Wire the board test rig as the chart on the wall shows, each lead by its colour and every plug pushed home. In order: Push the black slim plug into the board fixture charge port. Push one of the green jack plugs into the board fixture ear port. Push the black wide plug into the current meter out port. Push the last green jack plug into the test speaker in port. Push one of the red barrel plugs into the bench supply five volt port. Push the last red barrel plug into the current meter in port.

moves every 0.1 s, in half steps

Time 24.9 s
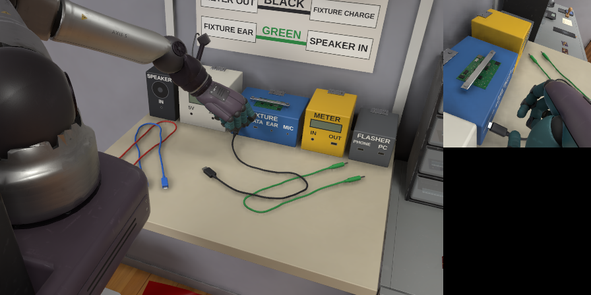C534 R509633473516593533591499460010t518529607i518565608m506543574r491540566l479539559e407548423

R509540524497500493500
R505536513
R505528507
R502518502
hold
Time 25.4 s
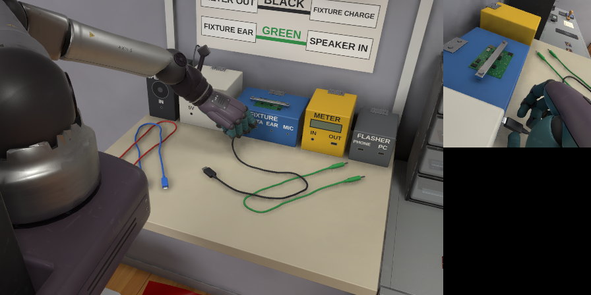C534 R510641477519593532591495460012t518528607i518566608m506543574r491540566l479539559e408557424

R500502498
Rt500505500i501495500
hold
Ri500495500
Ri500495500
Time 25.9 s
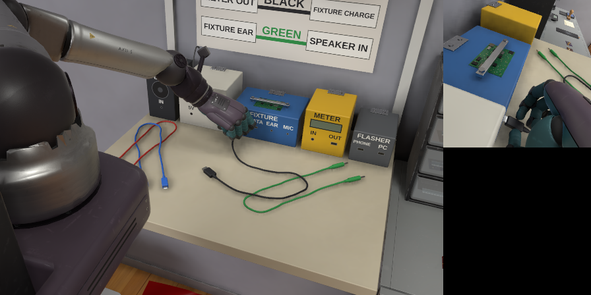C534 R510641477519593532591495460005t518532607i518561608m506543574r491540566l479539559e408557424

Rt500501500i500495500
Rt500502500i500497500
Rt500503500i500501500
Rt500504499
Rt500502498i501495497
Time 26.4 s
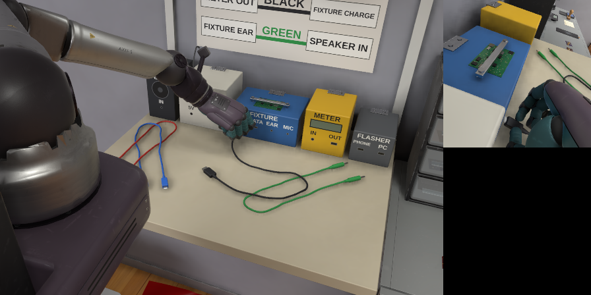C534 R510641477519593532591495460002t517535607i518560609m506543574r491540566l479539559e408557424

Ri501493497m500500499r500501499l500500499
Rm500500498r499501498l500501498
Rt500503498m500500497
Rt501505498i501494498r500500497l500501498
Rt501506497i501494497m500500498
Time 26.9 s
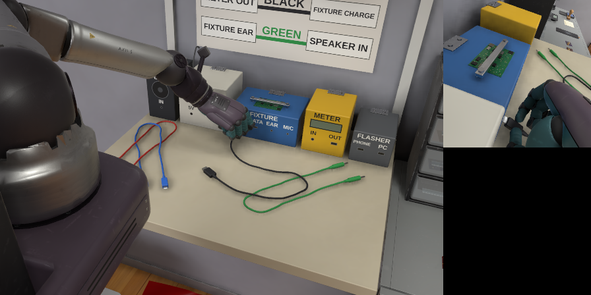C534 R510641477519593532591495460002t517534606i518557608m506543571r490541564l479540557e408557424

Rt501507497i501493497m500500498l500500498
Rt501508496i502492496r500501498
hold
R502498500500502500500t501509495i502491495m500501499
R503496503500508500500
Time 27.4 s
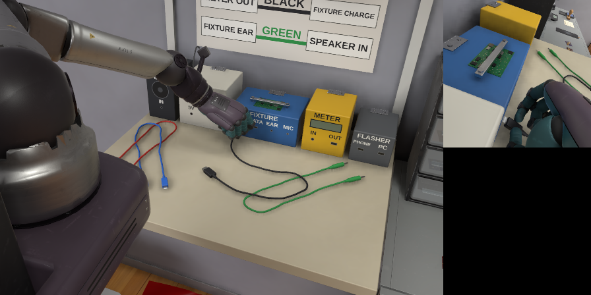C534 R510641477519593532591495459002t517534606i519557608m506543569r490541561l478540555e408557424

R503496505500510500500t501510495i501490494m500500498r500500499l501500499
R505496507500512498500
R504496509499510496500t503511494i502488493l500501499
R504496511497506493500
R504496511499504496500t504512493i502487492m500501499r500501499l500501499
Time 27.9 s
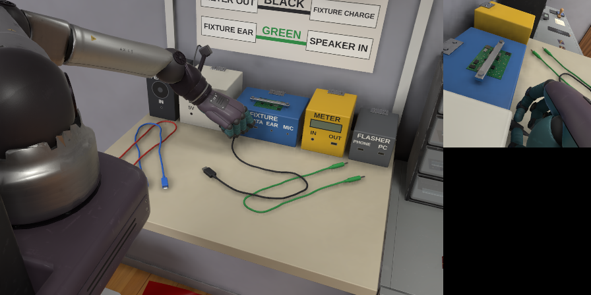C534 R511641478523593530588493453001t516534606i521557608m506543567r490541560l478541554e409561424

R504496511502502500500
R504498509505500507500t504514493i500487492m500501499r500500498
R503498507507500514500
R503500505508500518500t504515492i503485490m500500499r499500499l500500499
R503500505510500521500
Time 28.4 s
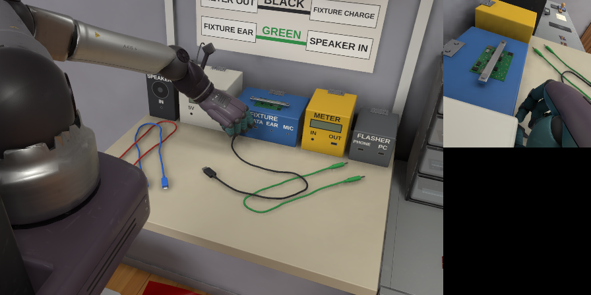C534 R511641479518593532588499452002t516534606i518557609m506545566r490542558l478541553e411558425

R503500505510500519500t505516491i504484489m500500498r500501499l500500499
R503498505510500519500
R503498507t505517490i504483489l500500499
R505498507503500505500
R504498509499498496500t505518489i504482487m500500499r499500499l500501499
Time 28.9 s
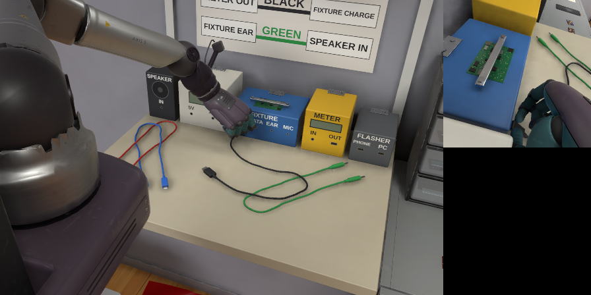C534 R511641479509592537587511452002t516534606i518557609m506545564r490543557l478541552e416550427

R504496511496498489500
R504496511494498489500
R504498511496500491500
hold
R505498507
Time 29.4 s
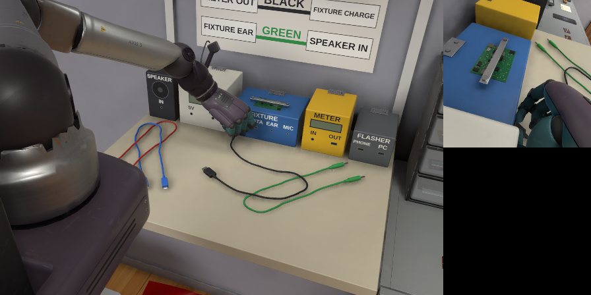C534 R511641479514593534588504452002t516534606i519557609m506545563r489542557l478542551e413555426

R505498507500500498500
hold
hold
hold
R502498500
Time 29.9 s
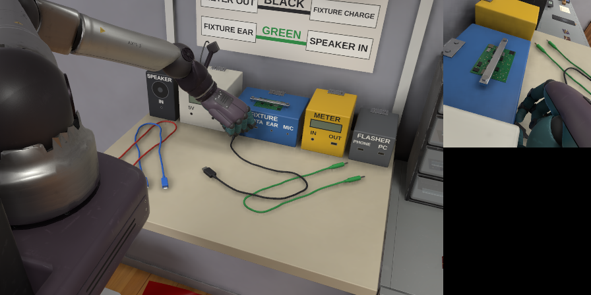C534 R511641479515593534588503452002t516534606i519558609m506545563r489542557l478542551e413555426

R501498496500500500500t505514493i503486491
Rt502505498i501495497
R501500496t500499500i500501500
Rt499497500i500503500
Rt500494500i500506500
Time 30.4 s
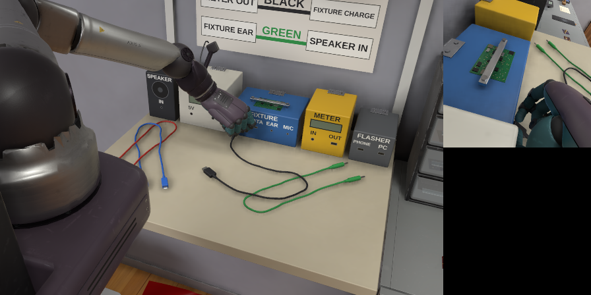C534 R511641479515593534588503452003t516533606i518558609m506545563r489542557l478542551e413555426

Rt500492502i499508499m500499505r500500502l501498503
Rt501497500i499505499m500500506r500498507l500499503
Rt501501500m500500506l500499504
R501496496m500500506r500499502
R500484492i500499500m500499505r500500502l501498504
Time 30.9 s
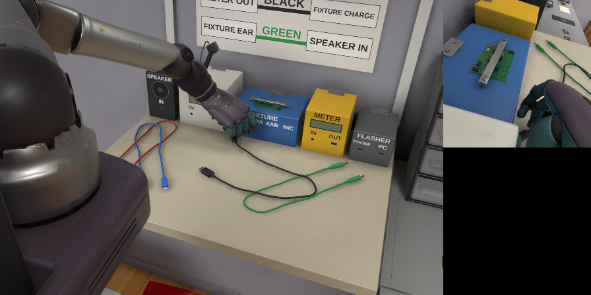C534 R511641479515593534588503452011t517529607i517565608m506544570r490541563l478541555e413555426

R497470485500498500500r500500502
R493458474498494498500r501499503l501499503
R489456463499488496500r500500502
R488462459499486496500
R492472461499488496500r500500501
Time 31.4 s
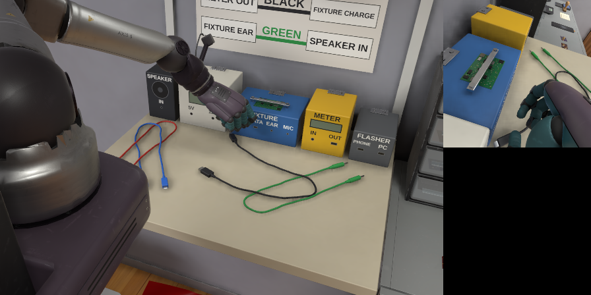C534 R509633474515593534590501456009t517530606i517565608m506543574r490540565l479539559e408547424

R495482474498492498500
Re489498494
hold
hold
hold
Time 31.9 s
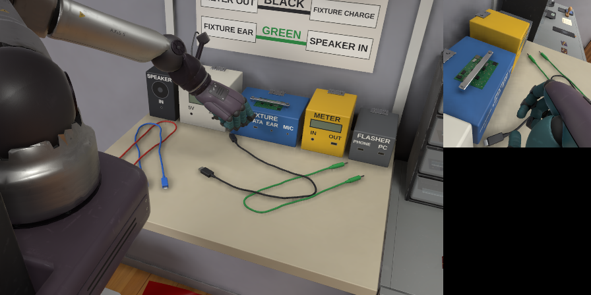C534 R508631471515593534592500460009t517530606i517565608m506543574r490540566l479539559e406545422

hold
R504506501500488500500t500499500
R505516503500474500500i500501500
R509526504500458500500
R509534506502448500500t500499500
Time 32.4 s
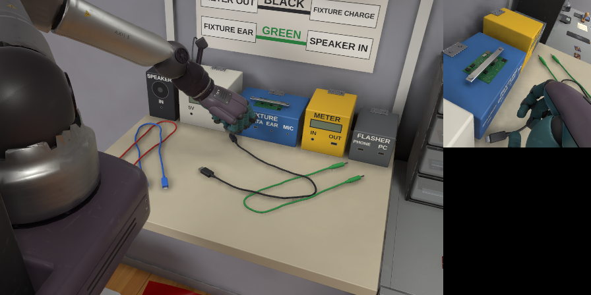C534 R509635472509593535597500475010t517529606i518565608m506543574r490540566l479539559e410541424

R511538506502444500500
R508540510502444500500m500500501
R505542513502458498500
R501546515502474498500
R498544512
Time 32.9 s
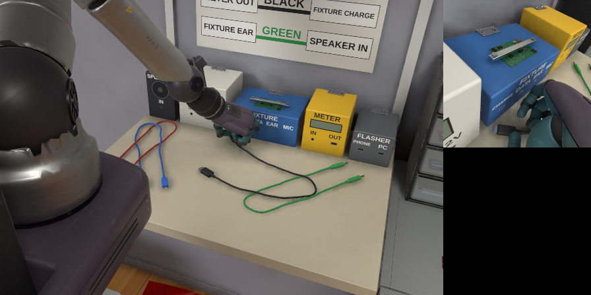C534 R510644475498593537600499506011t517528606i518566608m506543574r490540566l479539559e435526428

R499538506t501505500i501495500
hold
R502510498i500495500
Rt500502500i500495500
Ri500495500
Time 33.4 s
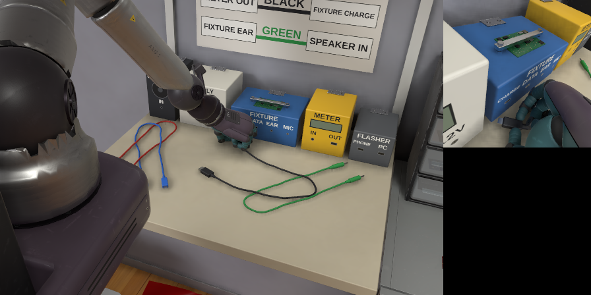C534 R510648476498593538600499506003t518533606i518560608m506543574r490540566l479539559e437530430

Ri500497500
Rt500503498i501496497m500500499r500500499
Rt501509495i502491494m500500497r500500497l500500498
Rt501514492i503487491l501500497
R499496496t501513493i503488492m500500497r500500497
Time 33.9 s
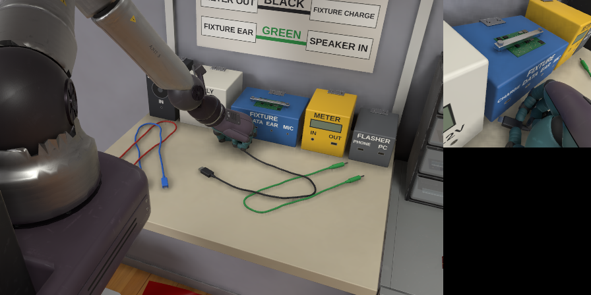C534 R510648476498593537600499506002t519534606i518558607m507543572r490540563l479539557e437530430

R497488493t501515492i503485492m500500497r500500497l501501497
R498476491m500500497r500500497
R498464489t500510495i502489495m500500497r500500497l500500498
R499456487t499506497i501493496m500500497r500500497l500500498
R497454485m500500497l500500498
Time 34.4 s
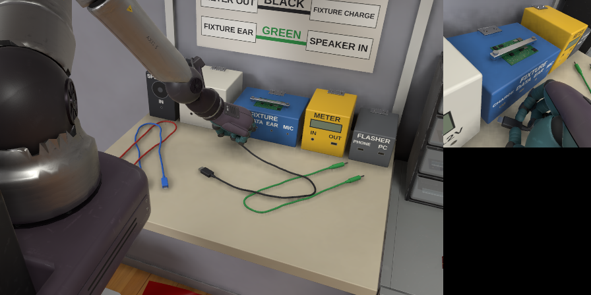C534 R509642474498593538600499506002t518534606i518558608m507543567r490540559l479540553e436525428

R497462487m500500497r500501498l500501498
R498472489t500506497m500500497r500501498
R499484494
hold
Rm500501499r499501499l500501499
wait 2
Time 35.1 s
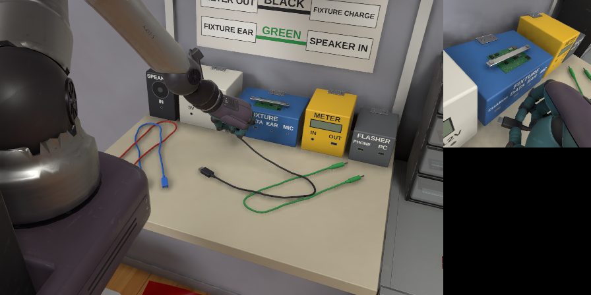C534 R509638473498593537600499506002t518534606i518558608m507544563r490541556l478541551e435520426

R501500494500508500500m500501499r500502499
R500502492498516500500
R496504489496528499500
R494504489496534499500
R493504486497540497500
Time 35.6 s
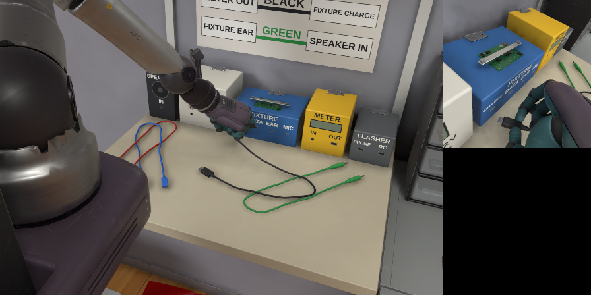C534 R508638471503593535600499493003t518534606i518558608m507545562r490543556l478542551e422530426

R492504488497540497500t500508496i502491495
R493504486497540497500t500506497i502493496
R494502489497538497500
R497502487497536497500t500507497i501492496
R498502489496532499500t500506497i500493496
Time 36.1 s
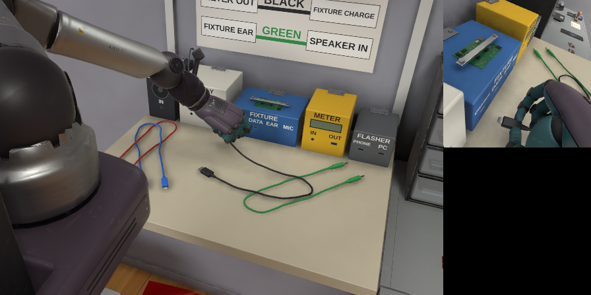C534 R507639469514594531594497465003t518534606i519558608m507545562r490543556l478542551e404552422

R498502489496526499500
R500502492498520500500
R500502492498514500500
hold
hold
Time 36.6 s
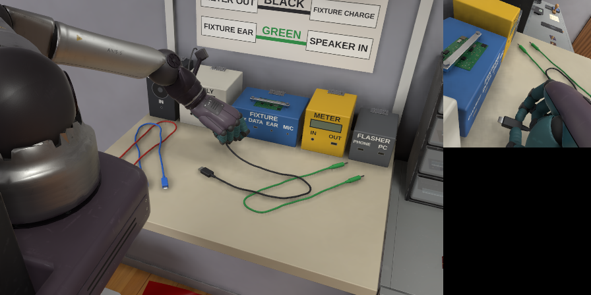C534 R507640467519595527588496452003t518534606i518558608m507545562r490543556l478542551e403558421

hold
hold
R506500509500498502500
R510498522498498502500
R514498532498498502500
R514498532498498502500
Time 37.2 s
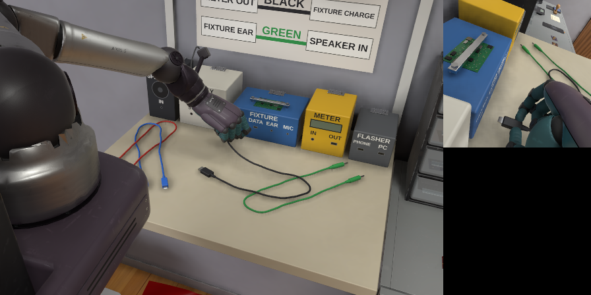C534 R508640470518595526588496453003t518534606i518558608m507545562r490543556l478542551e405558422

R511498525
R508498518
R506498511500498500500
R506500509
hold
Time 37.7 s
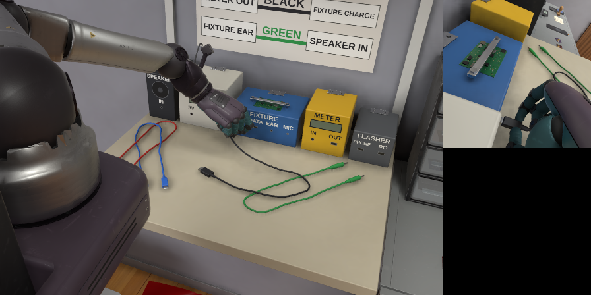C534 R510640475517595525589496454003t518534606i518558608m507545562r490543556l478542551e408559424

R505500505
R503498505500502500500
R503498507500504500500
Rt501507497i502491495
Rt502509496i502490494
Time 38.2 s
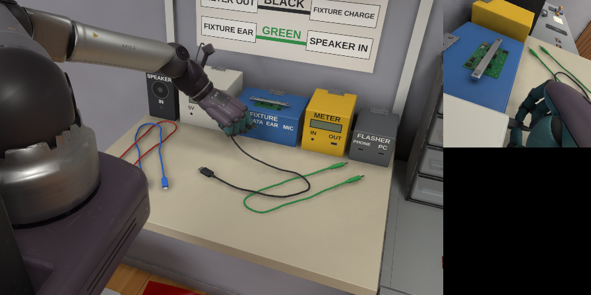C534 R510640476518595525588496453003t517534606i518558608m507545562r490543556l478542551e410560424

Rt502510495i502488493
Rt503512494i503487492
Rt503513493i503486491
Rt503514493i503485491
Rt503516491i504483489
R503498503t503517490
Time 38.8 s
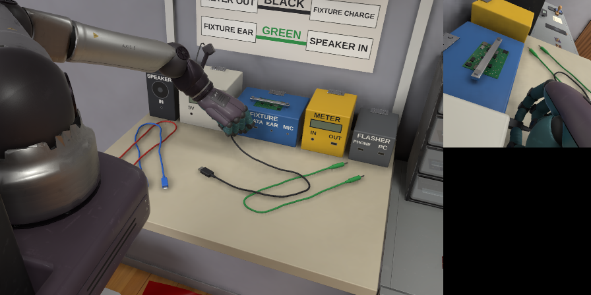C534 R510640476518595525588496452002t517534606i519558608m507545562r490543556l478542551e410560424

R503496505500500498500t503518490i503482488
R503496505499500496500
R503496507497500493500
R503498507496500491500
R503498507
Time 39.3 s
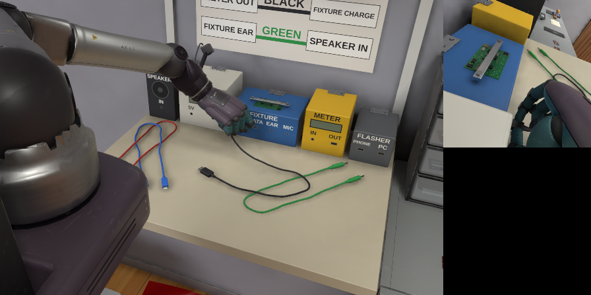C534 R510640476521595523588492452002t516534606i519558608m507545562r490543556l478542551e409562424

R503498507502500502500
R503498505506500509500
R503496505507500514500
R503498505509500514500
R503498505509498516500
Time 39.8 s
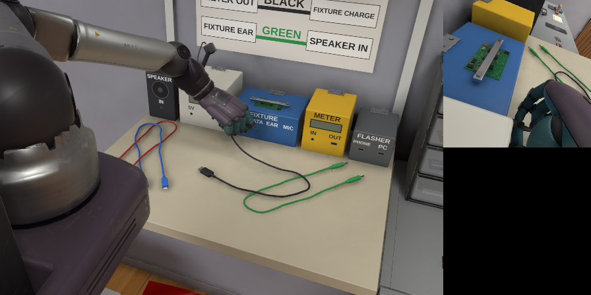C534 R510640476516595525588498452002t516534606i519558609m507545562r490543556l478542551e411559425

R503498505509498516500
R503496505509498516500
Rt506518490
R503496507502500502500
R503496507497500493500
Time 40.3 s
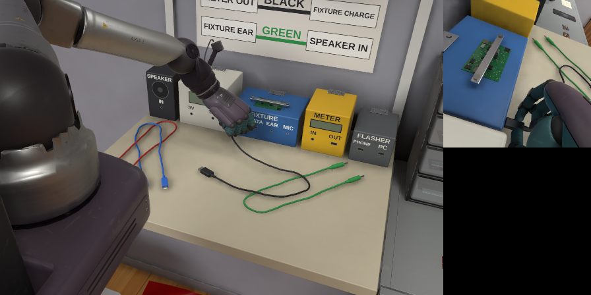C534 R510640476508595530588508452002t516534606i519558608m507545562r490543556l478542551e414552427

R503496507494500489500
R503496507496500489500
hold
hold
hold
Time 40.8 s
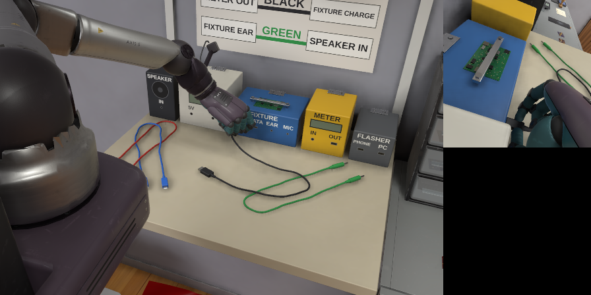C534 R510640476514595527588501452002t516534606i519558609m507545562r490543556l478542551e412557426

R503498507498498498500
R504498509497498495500
R504496511496500491500
R503496513496500491500
R503496513
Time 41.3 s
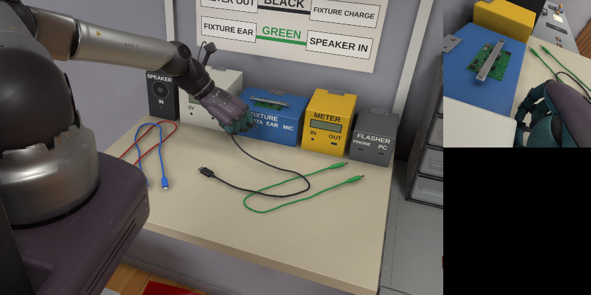C534 R511640477518595525588496452002t516534606i519558609m507545562r490543556l478542551e411560425

R504498511502498500500t507518490
R504498509505498507500
R505496507508500512500
R505496507507500514500
R505496507506500511500
